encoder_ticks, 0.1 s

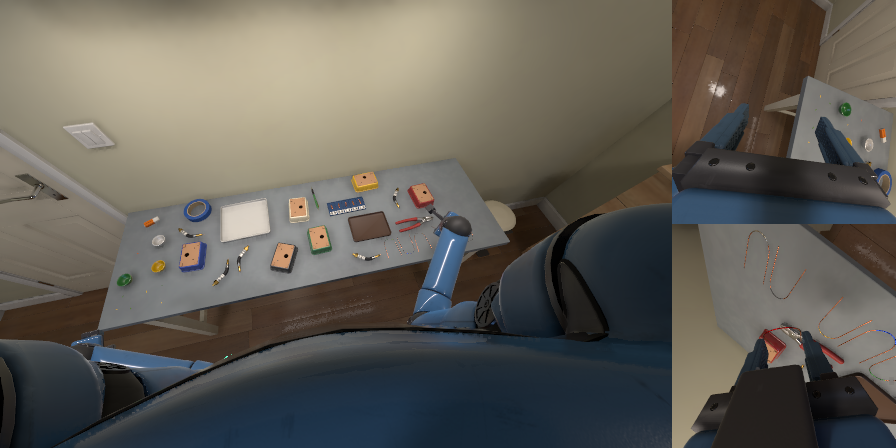R joints 38 -1 97 0 -61 101, 460 -508 118, 46 -35 -82, -52 64 -56, 50. L joints 70 -6 113 0 -72 -150, 230 629 174, 20 54 -82, 95 9 29, 94. Torso joints 801. Base. Head -11 60. Camera 96 -12 910, 49 -10 -87, -19 -98 0
2477,2038,3156,2050,1351,3197,50,2844,1976,3335,2046,1233,345,94,801,0,0,2048,1922,2731

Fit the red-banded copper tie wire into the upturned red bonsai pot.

2473,2038,3160,2041,1346,3190,50,2844,1976,3335,2047,1232,345,94,801,0,0,2048,1922,2730
